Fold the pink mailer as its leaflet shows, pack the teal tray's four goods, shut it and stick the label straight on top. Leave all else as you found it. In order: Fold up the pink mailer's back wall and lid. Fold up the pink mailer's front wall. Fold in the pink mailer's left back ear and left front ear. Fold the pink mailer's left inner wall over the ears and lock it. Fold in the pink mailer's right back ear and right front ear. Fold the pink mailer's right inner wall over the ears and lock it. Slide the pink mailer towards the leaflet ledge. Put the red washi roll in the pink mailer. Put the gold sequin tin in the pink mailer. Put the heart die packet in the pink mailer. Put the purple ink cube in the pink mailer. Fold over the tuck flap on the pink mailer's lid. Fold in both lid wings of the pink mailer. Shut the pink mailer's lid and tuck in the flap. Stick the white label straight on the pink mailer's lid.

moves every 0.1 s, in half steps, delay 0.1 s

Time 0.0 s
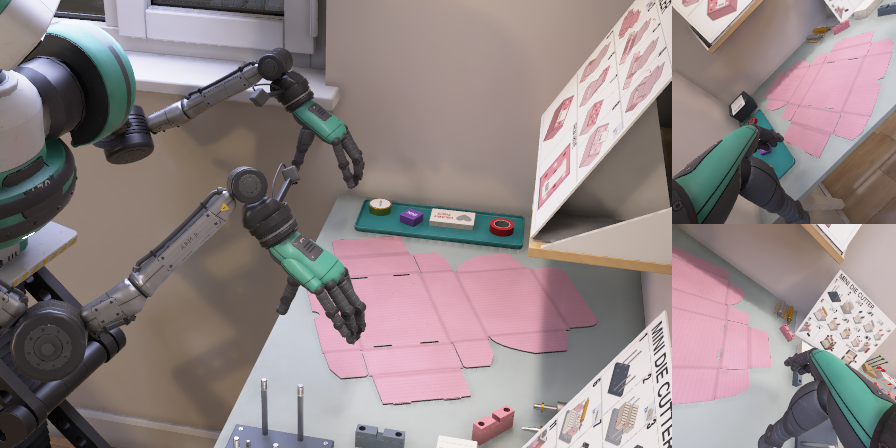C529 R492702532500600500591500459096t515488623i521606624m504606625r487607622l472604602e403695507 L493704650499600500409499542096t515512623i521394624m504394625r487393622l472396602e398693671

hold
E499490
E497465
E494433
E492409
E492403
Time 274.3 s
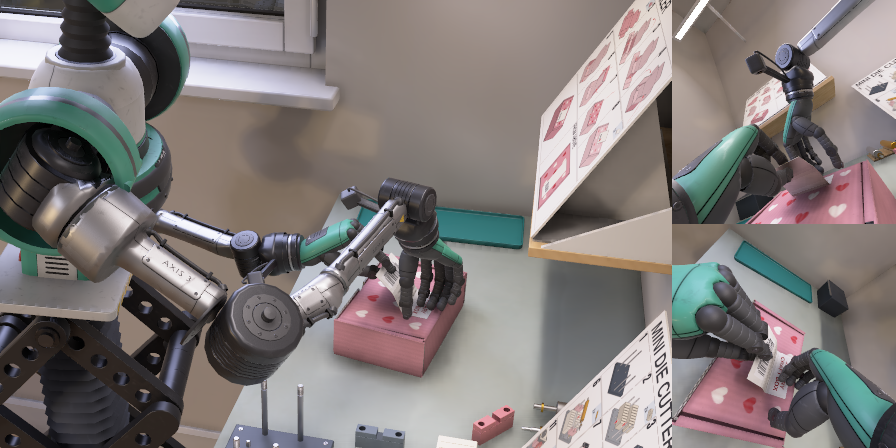C529 R529711555492598482556519581040t515519624i521572625m504574625r488576621l472577609e473669475 L517704566587546482453588499000t515458623i516447625m506455563r490457556l478459551e397699627

Lt500502500i499498500
Ri501507501 Lt500503500i499496500
Rm501500500 Lt500511500i499490500m500501505r500501502l501502502
Ri501507501 Lt500514500i499490500m500501504r500502506l501502505
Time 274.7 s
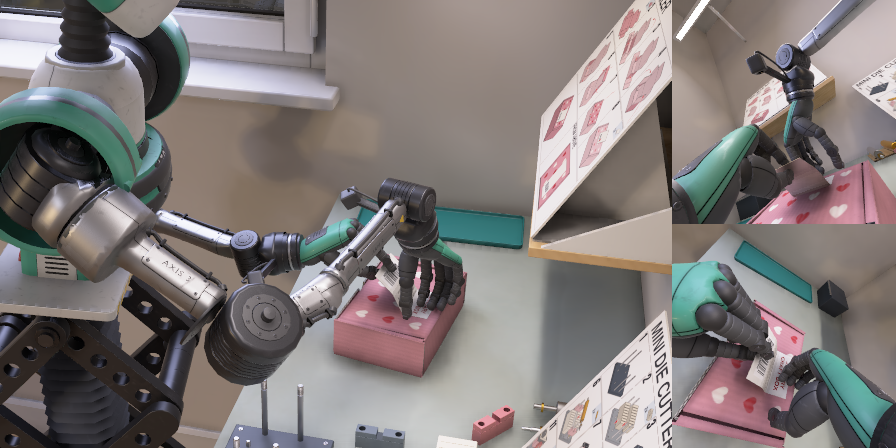C529 R529712555492598482556519581040t515519624i521573625m503575625r488576621l472577609e473669475 L517704566587546482453588499000t515461624i516445625m506455563r490457556l478459551e397699627

Ri500508501 Lt501513500m500502505r500501504l501502505
Lt502509500m500500506r500503504l500500502
Ri500509501 Lr500502504l500500502
Lt503502501m500499504
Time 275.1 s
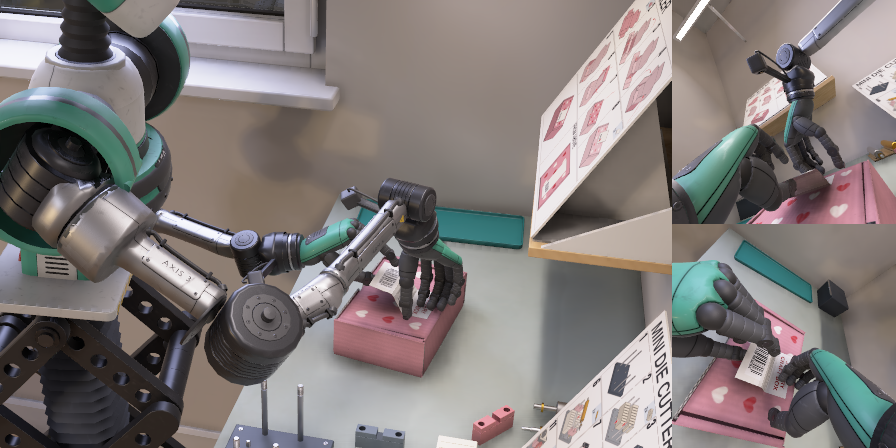C529 R529712555492598482556519581040t515519624i521573625m504575625r488576621l472577609e473669475 L517704567587546483453588499015t513476623i515435625m506457571r490460562l478461556e397699627

Rm500500501 Lt503500501l501501502
Ri500510501 Lt504499501r500499502l501500502
Lt504498501m500500501
Lt504497501
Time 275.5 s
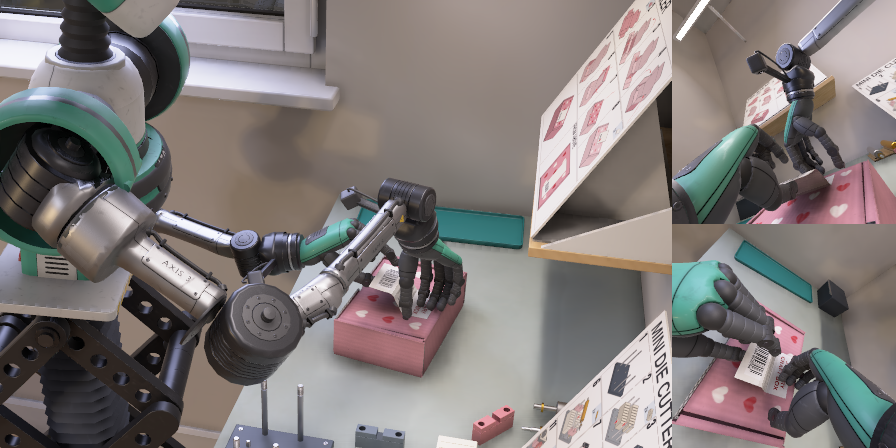C529 R529712555492598482556519581040t515519624i521573625m504575625r488576621l472577609e473669475 L517704567587546482453588499016t514477624i515435625m506456573r490460565l479461558e397699627

Rm499500500 Lt503497500l500500501
Ri501511502 Lt503497500
Lt501498500
Lt498498500
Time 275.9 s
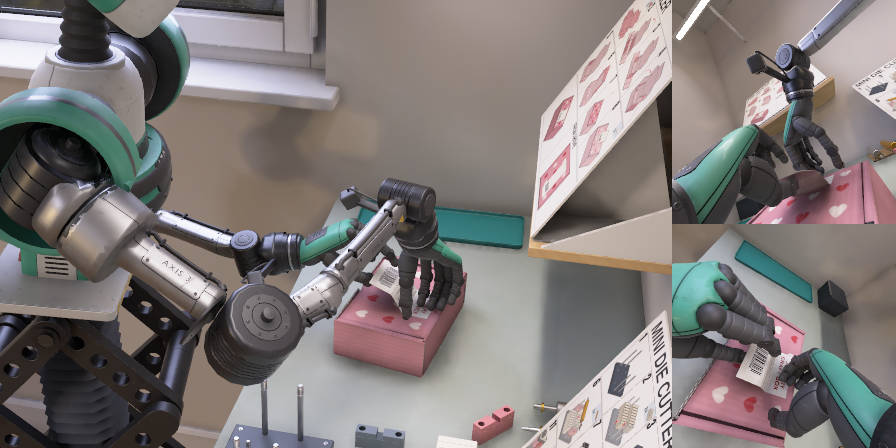C529 R528711555492598482556519581041t515519624i521574625m504575625r488576621l472577609e473669475 L517704566587546482453588499012t517473625i515435625m506457574r490460566l479461560e397699627

hold
hold
Ri500511500m501500500
hold
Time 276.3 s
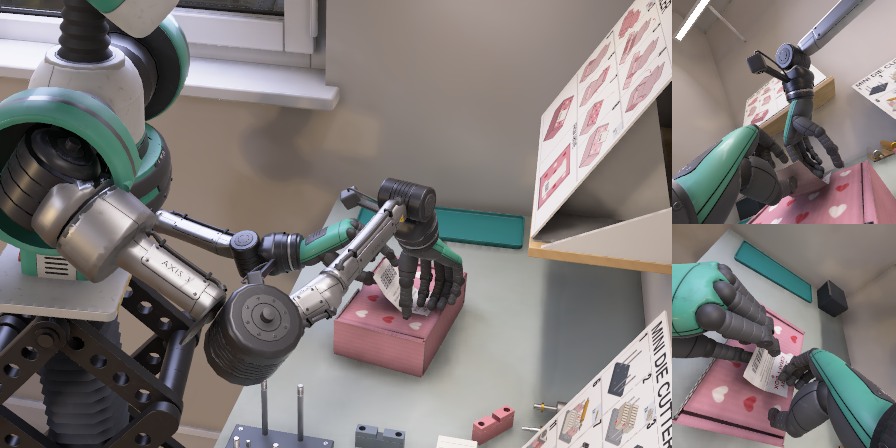C529 R529711555492598482556519581041t515519624i521574626m503575625r488576621l472577609e473669475 L517704566587546482453588499011t515471625i515435625m506457574r490460566l479461560e397699627

hold
Ri500511501 L504502502
hold
hold
